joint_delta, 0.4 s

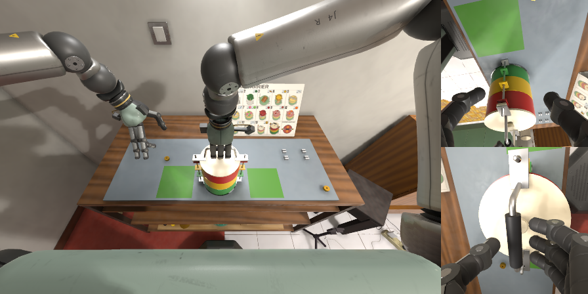R joints 124 11 -109 116 -67 14 13, 455 1 282, 19 0 -98, -98 -1 -19, 34, tips 0 -26 145, 23 25 146, 0 25 147, -23 25 147. L joints 126 54 -125 107 -61 33 -49, 510 237 280, -3 -38 -93, 97 -25 6, 69, tips 0 44 145, 23 -101 131, 0 -42 147, -23 -102 130. Torso joints 799. Base. Head 0 52. Camera 131 2 698, 61 0 -79, 0 -100 0

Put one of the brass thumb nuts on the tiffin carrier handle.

R523507519492484534490501t500500500i500500500m500501500r500501500 L500500500500500500500501t500501500i500497497m500500500r500500500 B500500500 E501500
